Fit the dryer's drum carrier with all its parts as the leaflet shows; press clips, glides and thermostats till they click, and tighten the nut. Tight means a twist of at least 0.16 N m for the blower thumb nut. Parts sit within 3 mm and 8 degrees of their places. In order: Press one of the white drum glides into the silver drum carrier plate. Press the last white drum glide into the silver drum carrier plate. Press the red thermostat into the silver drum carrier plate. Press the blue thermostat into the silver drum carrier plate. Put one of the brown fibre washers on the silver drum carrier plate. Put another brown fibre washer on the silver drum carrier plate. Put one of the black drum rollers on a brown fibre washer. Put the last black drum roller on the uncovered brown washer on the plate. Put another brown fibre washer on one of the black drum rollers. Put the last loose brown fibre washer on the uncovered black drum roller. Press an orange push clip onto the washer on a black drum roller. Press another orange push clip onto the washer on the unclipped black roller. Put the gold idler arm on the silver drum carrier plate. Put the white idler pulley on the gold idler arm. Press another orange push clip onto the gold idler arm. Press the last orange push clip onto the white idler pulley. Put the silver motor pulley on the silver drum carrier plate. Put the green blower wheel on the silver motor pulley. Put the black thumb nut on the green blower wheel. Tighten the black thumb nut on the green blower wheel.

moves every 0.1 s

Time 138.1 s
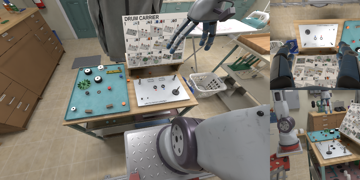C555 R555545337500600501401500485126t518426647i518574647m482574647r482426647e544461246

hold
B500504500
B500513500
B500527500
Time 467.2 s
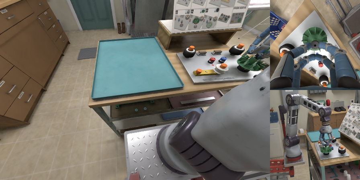C555 R629554336500600500445500416018t518484646i518518646m482506642r482494642e563467273

Ri499483493
Rt500506498i499491497m500498499r500502499
R500499500t499500500i500500501m500499500r500501500
Ri500501500m500501500r500499500
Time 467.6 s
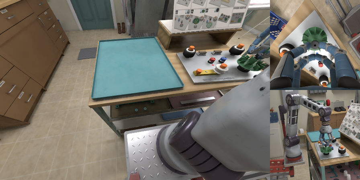C555 R629554336500600500445500416020t518483647i518518647m482506643r482493642e563467273

Rt500499500
R500500500500498500500i500501500m500501500r500499500
R500500499500493500500t500499500i500501500m500501500r500499500
R499500497500482500500t500496499i500505499m500505500r500495500
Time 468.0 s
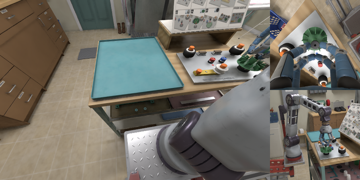C555 R629554336500600500449500414023t518481647i518520647m482508643r482492643e563467273

R498500495500468500500t500494499i500506499m500512502r500488502
R498500493500454500500t500495500i500504500m500513503r500487503
R499499491500444500500m500511503r500489503
R501499490501439500500m500507502
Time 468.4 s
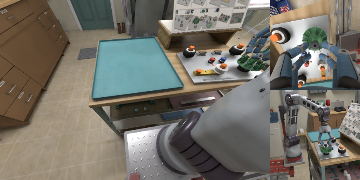C555 R628554333500600500505500400034t518476646i518525647m482520645r482480645e562467271

R502500491501437501500r500496501
R505500492500437501500r500498501
R507500493500436500500
R508500494500436500500m500501500
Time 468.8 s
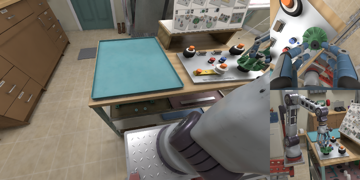C555 R630554329500600500580500440034t518475647i518525647m482523646r482476646e562466269

R509500496500436500500
R510500499500437500500
R510500501500437500500
R509500503500436500500
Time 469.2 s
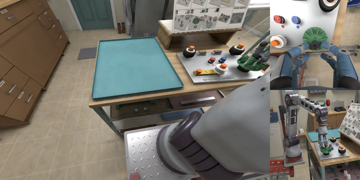C555 R634554329500600500597500525034t518475647i518525647m482524646r482476647e564467270

R509500504500436501500
R507501506500438501500
R506501507500442500500
R503500507501449500500
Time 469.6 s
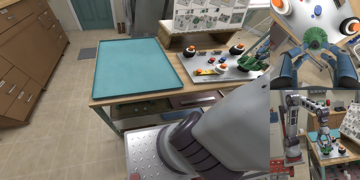C555 R637554331500600500544500590034t518475647i518525647m482524646r482476647e566468273

R502501506500460500500
R501501504500474500500
R500500502500487500500
R500500501
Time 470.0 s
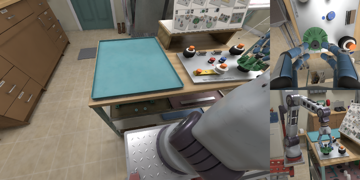C555 R637554333500600500504500600034t518475647i518525647m482524646r482476647e567468274

hold
hold
Rt500502500i500498500m500499500r500502500
Rt500505500i500495500m500496500r500505500
Ri500495500
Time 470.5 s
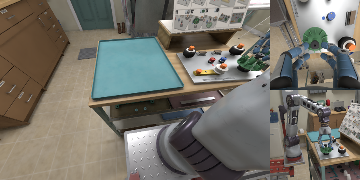C555 R637554333500600500504500600030t518477647i518523647m482523646r482477647e567468274

Rt500505500i500495500m500496500r500505500
Rt500505500i500495500m500496500r500505500
Rt500505500i500495500m500496500r500505500
Rt500499500i500499500m500496501r500505500
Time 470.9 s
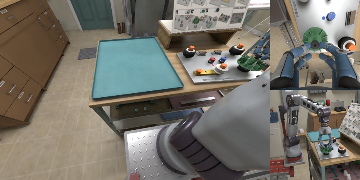C555 R637554333500600500504500600022t518482647i518520647m482518646r482483647e567468274

Ri500500499m500496500r500505500
R500500500m500495500r500505500
Rm500494500r500505500
Rr500505500
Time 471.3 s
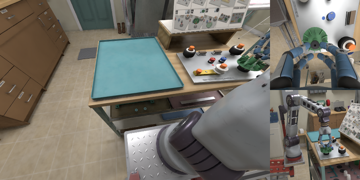C555 R637554333500600500504500600024t518480647i518520647m482513647r482489647e567468274

Rm500495500r500505500
Rm500494500r500505500
Rr500504500
Rt500502499i500498499m500498499r500502499
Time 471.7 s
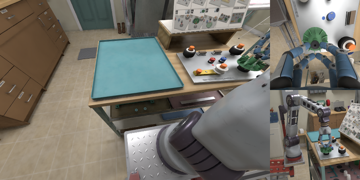C555 R637554333500600500504500600024t518480647i518520647m482508647r482494647e567468274

Rt500513495i500482493m500484491r500517491
Rt500524489i500467484m500469480r500531479
Rt500530484i500458475m500461470r500539469
R500499500500502500500m500462471r500538470
R500499498500512500500t500526486i500462478m500465475r500535474
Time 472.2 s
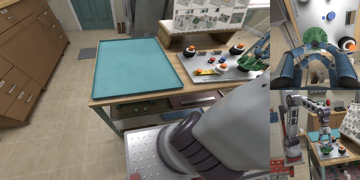C555 R637554333500600500505500600018t518484646i518517646m482505645r482496645e567468274

R499499496500524500500t500520491i500471486m500472483r500528482
R498499494500541500500t500521490i500470485m500472482r500529481
R496499492500554500500i500469484m500471481
R494500492500562500500t501522490i500468484m500470481r500530480
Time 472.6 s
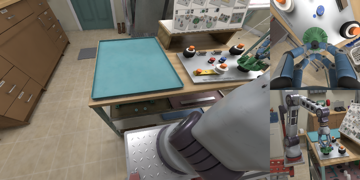C555 R636554330500600500554500584018t518484646i518517646m482506645r482496645e566468272

R492499494500563500500t501525487i500464480m500467477r500534476
R491499496500564500500t500528485i500461476m500463473r500537472
R490500498500564500500t500529484i500460475m500462471r500538470
R490499500500564500500m500462472r500538471
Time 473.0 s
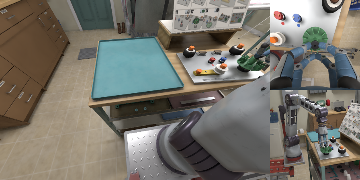C555 R633554328500600500599500511017t518484646i518517646m482505645r482496645e563467270

R490499502500563500500
R491499504500563500500
R492499506500561500500
R495500506500550500500
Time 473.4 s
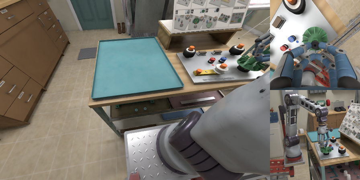C555 R629554330500600500572500431017t519484645i518517646m482505645r482496645e561466270

R497500505500538500500
R498499504500531500500
R499499504500529500500
R500499504500526500500
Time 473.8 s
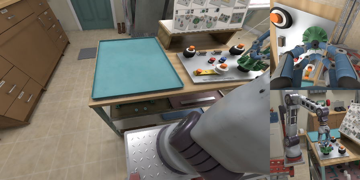C555 R628554331500600500532500405017t518484645i518517646m482505645r482496645e561466270

R501500504500522499500
R500500502500514500500
hold
R500499500500501500500
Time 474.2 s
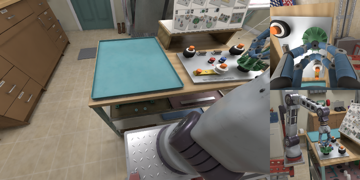C555 R628554333500600500512500401016t518484645i518517645m482505645r482496645e562467271

hold
hold
hold
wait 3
R500499502500512500500
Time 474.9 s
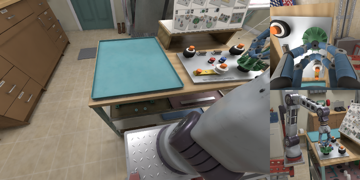C555 R628554333500600500511500401016t518484645i518517645m482505645r482496645e562467271

R500499503500521500500
R500499503500518500500
hold
R500499500500503500500
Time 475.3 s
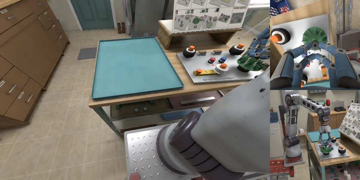C555 R628554334500600500491500400016t518485645i518517645m482505645r482496645e562467271

Rt501527486i500460475
hold
hold
R500499502500512499500
R501499504500521499500
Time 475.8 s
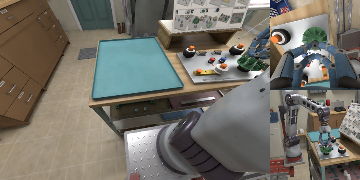C555 R628554334500600500486500401017t518484645i518517645m482505645r482496645e562467271

R501499503500518500500
R500499501500509500500
hold
hold
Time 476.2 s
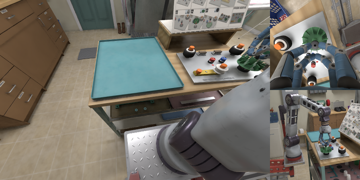C555 R628554334500600500470500404017t517484645i518517645m482505645r482496645e562467272

Rt501521490i500468483m500470480r500530480
R500498500t500507497i500488496m500489495r500511495
Rt500499500i500500501m500500501r500500501
Ri500501500m500501500r500499500
hold
Rt500500499i500500499m500500499r500500499
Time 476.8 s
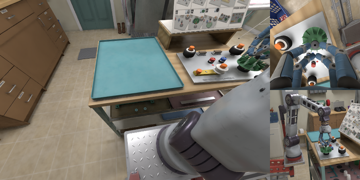C555 R628554334500600500470500405021t517482646i518519647m482508646r482494647e562467272

Rt500498499i500502499m500502499r500498499
Rt501493500i500506500m500508500r500492500
Rt501490501i500509500m500514500r500486500
R500500500500499500500t501493501i500506501m500514501r500484501
R500500500500495500500t500498501
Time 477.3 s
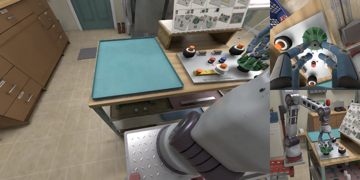C555 R628554334500600500470500405036t518474646i518526646m482517646r482485646e562467272

R499500499500489500500i500499500
R499500496500476500500t500502500i500498500
R499500494500465500500t500502500i500497500
R500501494500465500500m500501500
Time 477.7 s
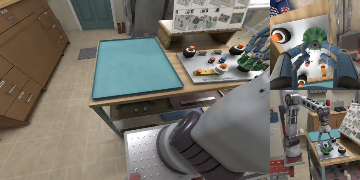C555 R628554333500600500500500400035t518474646i518526647m482524646r482476647e562467271

R500501495500472500500
R501501497500484500500
hold
hold
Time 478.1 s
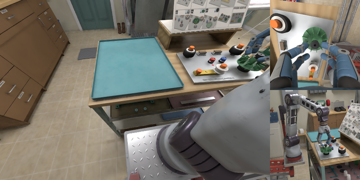C555 R628554332500600500526500403033t518475647i518524647m482524646r482476647e561466270

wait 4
R500501500
hold
hold
hold
Rt500503500i500497500m500497500r500503500
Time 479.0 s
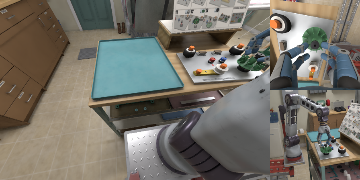C555 R628554332500600500526500403033t518475647i518524647m482524646r482476647e561466270

Rt500505500i500495500m500495500r500505500
Ri500495500r500505500
Rt500505500i500495500m500495500r500505500
Rt500505500i500495500m500495500r500505500
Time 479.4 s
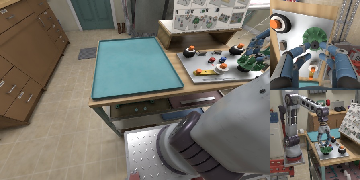C555 R628554332500600500526500403023t518481647i518520647m482519646r482482647e561466270

Rt500502500i500499500m500495500r500505500
Rt500499500m500495500r500505500
R499500501i500500499m500495500r500505500
R499500501500499501500m500495500r500505500
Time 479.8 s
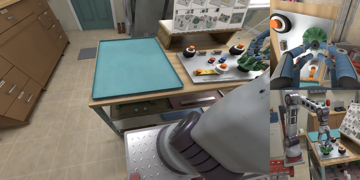C555 R628554332500600500526500403024t518480647i518521647m482513647r482487647e561466270

Rm500495500r500505500
R500500500500500500500m500495500r500505500
Ri500499500m500495500r500505500
Rm500495500r500505500
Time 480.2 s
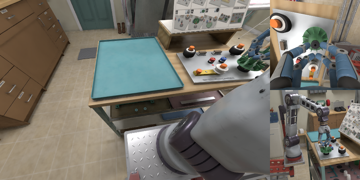C555 R628554332500600500526500403025t518480647i518521647m482508647r482492647e561466270

Rt500507498i500491498m500493497r500508497
Rt500518492i500474489m500477486r500523486
Rt500528486i500461478m500465474r500535473
Rt500529484i500458474m500462471r500538470
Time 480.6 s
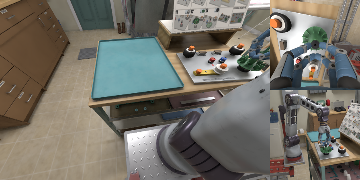C555 R628554332500600500526500403018t518484645i518518646m482505645r482496645e561466270

hold
R501499501500505500500
R501499503500516500500
R501499503500518500500
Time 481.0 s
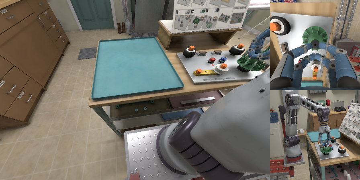C555 R627554333499600500513500401016t517485645i518517646m482505645r482496645e562466271

R501499502500511499500
R502499501500504499500
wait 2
Rt502521489i500468483m500470480r500530480
R502498500t501507497i500488496m500489495r500511495
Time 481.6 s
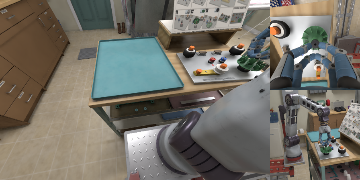C555 R627554333500600500508500400016t517485645i518517646m482505645r482496645e562467271

Rt500499500i500500501m500500501r500500501
Ri500501500m500501500r500499500
hold
Rt500500499i500500499m500500499r500500499
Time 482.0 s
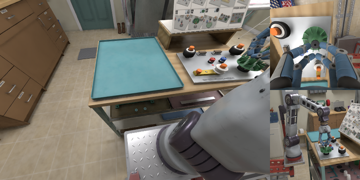C555 R628554333500600500508500400022t517482646i518520646m482507646r482493646e562466271

Rt500498499i500502499m500502499r500498499
Rt501493500i500506500m500508500r500492500
Rt501490501i500509500m500514501r500486501
R500500500500499500500t501493501i500506501m500514501r500485501
R500500500500495500500t501498501m500510501
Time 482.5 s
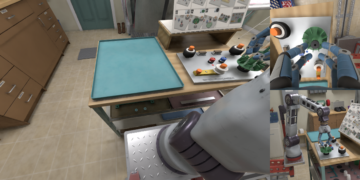C555 R628554333500600500508500400038t518473646i518527646m482519646r482481647e562466271

R500500499500491500500i500499500
R500501498500488500500t501502500i500498500
R501501497500487500500t500502500i500497500r500499500
R501501498500491500500m500501500
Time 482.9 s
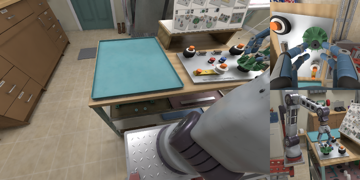C555 R628554332500600500523500403036t519474646i518526647m482524647r482476647e561466270

hold
hold
hold
Rt500503500i500497500m500496500r500504500
Rt500505500i500495500m500495500r500505500
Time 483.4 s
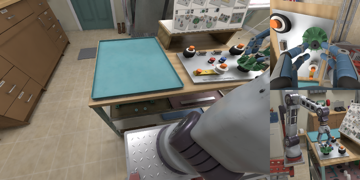C555 R628554332500600500526500403031t518477646i518523647m482523647r482478647e561466270

Ri500495500m500495500r500505500
Rt500505500i500495500m500495500r500505500
Rt500505500i500495500m500495500r500505500
Rt500505500i500499500m500495500r500505500
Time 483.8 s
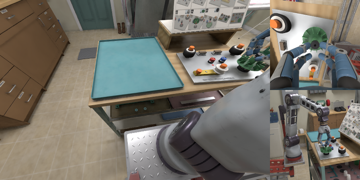C555 R628554332500600500526500403022t518482647i518520647m482517647r482484647e561466270

Rt500499500m500495500r500505500
Rm500495500r500505500
Rm500494500r500505500
Rm500494500r500505500
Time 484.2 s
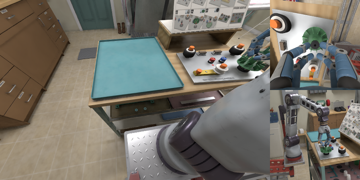C555 R628554332500600500526500403024t518480647i518520647m482511647r482489647e561466270

Rm500494500r500505500
Rm500494500r500505500
Rt500506498i500490497m500492496r500508496
Rt500518492i500474488m500477486r500523486
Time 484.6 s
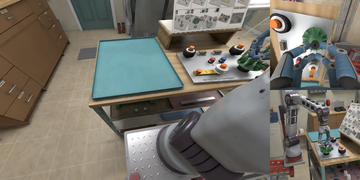C555 R628554332500600500526500403021t518482646i518519647m482505646r482494646e561466270

Rt500528486i500460477m500465473r500535474
Rt500530484i500458474m500463471r500538471
Rr500537472
Rt500526486i500461477m500466475r500534475
R500499501500505500500t501527486i500460476m500465474r500535474
R500499503500515500500t501528485i500458474m500463472r500537472
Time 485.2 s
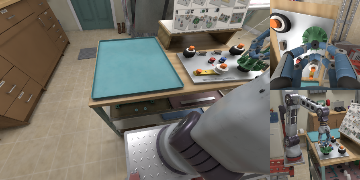C555 R628554332500600500524500403018t518484645i518518646m482504645r482495645e561466270

R500499504500518500500
R501499502500512500500
hold
Rt500524488i500464480m500468478r500532478
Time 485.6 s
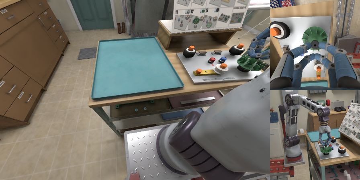C555 R628554333499600500507500400017t518484645i518517646m482504645r482495645e562467271

Ri500463479m500467477r500533477
Rt500525487m500467476
Rt500526487i500462478m500466476r500534476
Rt500526486i500461477m500465474r500535475
Rt500527486i500460476r500535474
Rt500527485m500464473r500536473
Rt500528485i500459475m500464472
Rm500463472r500537473
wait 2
R500499501500505499500
R500499502500510499500
R500499502500509500500
